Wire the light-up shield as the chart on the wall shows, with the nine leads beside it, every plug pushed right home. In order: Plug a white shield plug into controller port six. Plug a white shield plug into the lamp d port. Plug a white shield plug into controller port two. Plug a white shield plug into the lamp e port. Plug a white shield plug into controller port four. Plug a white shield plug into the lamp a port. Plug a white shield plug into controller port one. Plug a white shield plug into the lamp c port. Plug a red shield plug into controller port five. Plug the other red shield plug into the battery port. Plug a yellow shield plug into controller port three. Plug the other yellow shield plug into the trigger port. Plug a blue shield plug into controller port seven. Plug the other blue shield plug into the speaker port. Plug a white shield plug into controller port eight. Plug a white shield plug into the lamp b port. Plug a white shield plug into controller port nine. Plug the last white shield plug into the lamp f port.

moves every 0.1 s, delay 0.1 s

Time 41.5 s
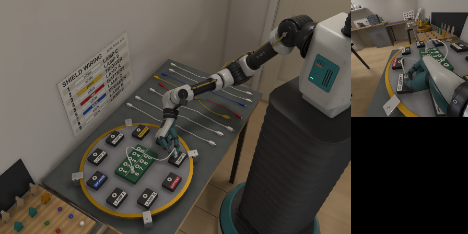C546 R499765456542568439422492438000t518537624i517557626m507545563r490543555l478542551e569726535

R504507502
R504508501
R505508500
R504508499
R504508498
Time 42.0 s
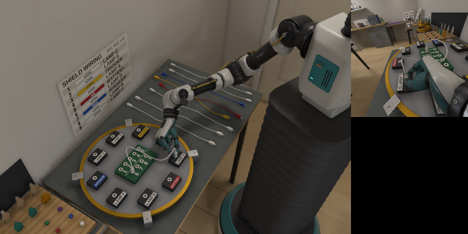C546 R499765456541568439422492438000t518538624i517558626m507545563r490543555l478542551e569726535

R503508499t499522491
R502508500t500523490
hold
hold
R502504499t499518493i502478491
R501500499t499506498i500492498
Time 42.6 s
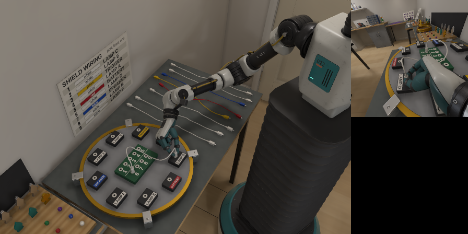C546 R499765456541568439422492438000t519538623i518558626m507545563r490543555l478542551e569727535

R501499499t499499500i499501500
R502498498t498497500i496503500
Rt499495500i499505499
Rt498492500i499507499m500499505r500498504l500500503
R501498499t497494501i497505499m500499506l500499503
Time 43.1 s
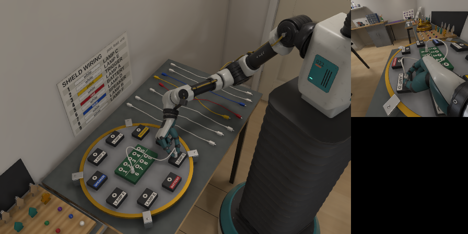C546 R499765456542568440422493438005t518533624i518562626m507545563r490543556l478542551e569727535

Ri498502499m500500506r500498507l501498506
R500496500m500500506
R499495502m500500505r500500502l500500503
R497492504i499499500m500499504r500500502l500500502
R495488506m500500502r500499503l500500502
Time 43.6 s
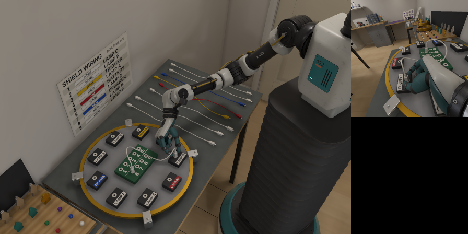C546 R499764457542568440422493438011t515528625i516566625m507544573r490541563l478540557e569726536

R493480508
R492473510
R493464509
R494456507
R497449504
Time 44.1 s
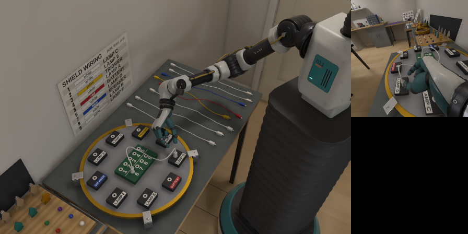C546 R495753461542568440422493438011t515528625i515565625m507544574r490540566l478540559e566721541

R500447503
R506451505500498500500
R511460508501497501500i500501500
R519479513503494501500
R526498517504492501500t500499500
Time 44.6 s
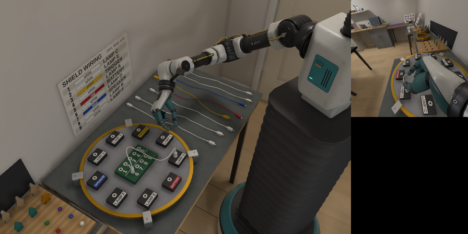C546 R497732464543569442424493436011t515528625i515565625m507544574r490540566l479540559e560709553

R532519522505490501500
R534532524505489501500i500501500
R529535522504490501500
R523530518503492501500
R518525515503494501500
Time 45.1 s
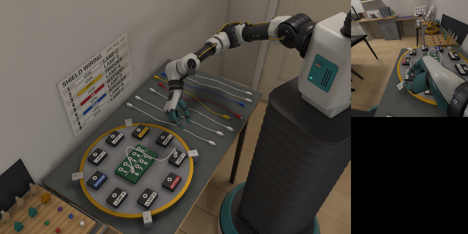C546 R510743475549574454434496425013t515527625i515566625m507544574r490540566l479540559e564699565

R519525514503495501500
R523531518503493502500
R529537524504492503500
R529536525504492502500
R526530522503493502500
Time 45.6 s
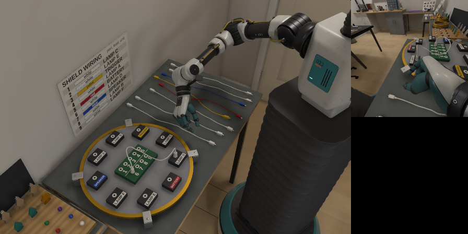C546 R521758484551577463443499418013t515527625i515567625m507544574r490540566l479540559e568697569

R518521514502495501500
R512513509501496501500
R506506503
hold
hold
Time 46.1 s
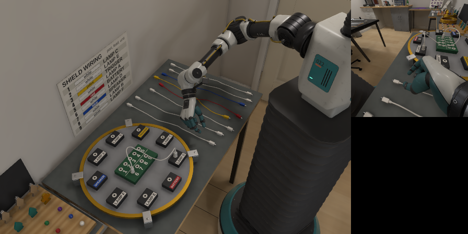C546 R528766490552579468448499414013t515527625i515567625m507544574r490540566l479540559e572697572

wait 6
R500499499
hold
hold
R502501497
R505504496
R509510493501501500500
R513515492
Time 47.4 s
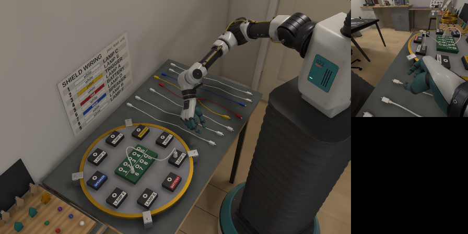C546 R528767489553579468448500414013t515527625i515567625m507544574r490540566l479540559e572698571

R516519490
R517521490
R515520490
R513518492500501500500
R509514494
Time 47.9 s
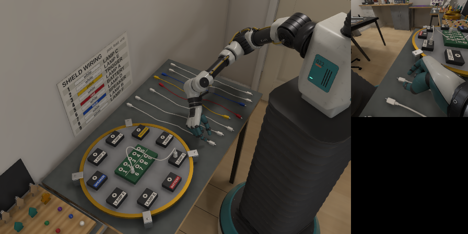C546 R535776486552579468448500415013t515527625i515567625m507544574r490540566l479540559e581709567

R506511496
R503507497
R501504497
hold
R501501499
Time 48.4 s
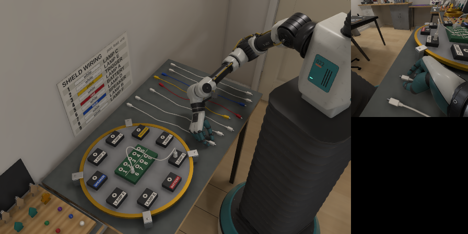C546 R538781484552579467447500415013t516527625i515567625m507544574r490540566l479540559e585715564

Rt499500499
Rt498500499
hold
Rt499504500i500496500
Rt499503500
Rt499504500
Rt499504500i500495500
Ri500495500
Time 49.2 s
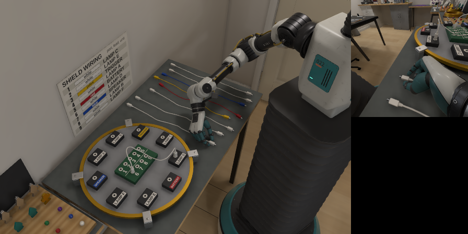C546 R538781484552579467447500415010t516529624i515564625m507544574r490540566l479540559e585715564

Rt499504500i500495500
Rt499504500i500494500
Rt499504500i501494500
Rt499504500i501493500
Rt499500500
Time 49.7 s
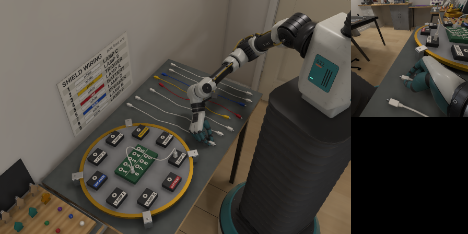C546 R538781484552579467447500415003t516534625i516560626m507544574r490540566l479540559e585715564

Rt500509497i502488496m500500499r500500499
Rt501519493i503479491m500500497r500500497l500500498
Rt502526489i505474487l501500497
Rm500500497r500500497
Rt502527489i505474488m500500497r500500497l501501498
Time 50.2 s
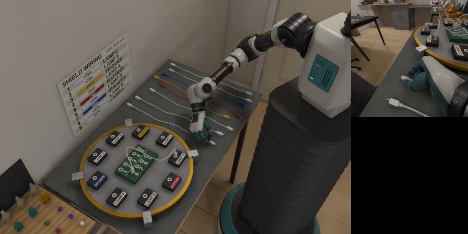C546 R538781484552579467447500415000t516535624i516556626m507544572r490540563l479540558e585715564

Rt502526490m500500497r500500497l500500498
Rm500500497r500500497l500500498
hold
Rt502525489m500500497r500501497l500501498
R500500499
R500498499
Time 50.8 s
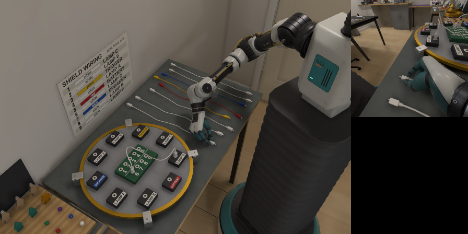C546 R538781484552579467447500415000t516536624i516556626m507544566r491540558l479540553e585715564

R499495500m500500497r499501499l500501498
R497489500
R493483501500499501500t501518493i503480491m500501498r499501499
R488478501500498504500t500511497i502486495m500501499r500501499
R483477500500496508500
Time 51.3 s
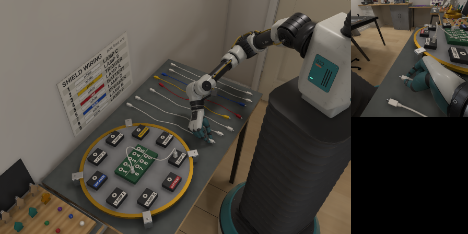C546 R536777485552579468447500415000t516536624i516557626m507545563r490541557l478542551e583712565

R476478499500494512500t501512496r500502499
R471479498501493515500t501514495i502487495
R465481499501492518500
R463481499501492520500
R462482500501491521500
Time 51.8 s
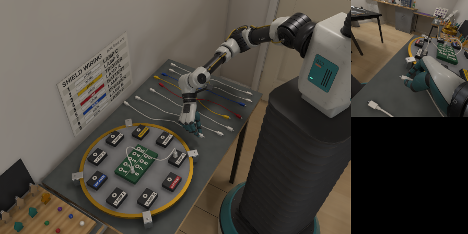C546 R523768485536589473458490410001t516535624i516557626m507545563r490543556l478542551e575705567

R463482500501491521500i502485495
R464482500501491521500t501513496i502486495
R463482500501492521500
R464482500501492521500
R465482500501492521500
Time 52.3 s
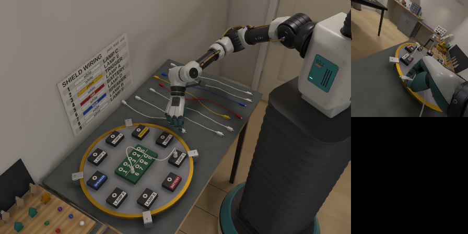C546 R504761486508597478476480405001t516535624i516557626m507545563r490543556l478542551e569703565

R466481500501492522500
R466482500501493522500
R466482499501493522500
R467482498502493521500
R467482498502493521500
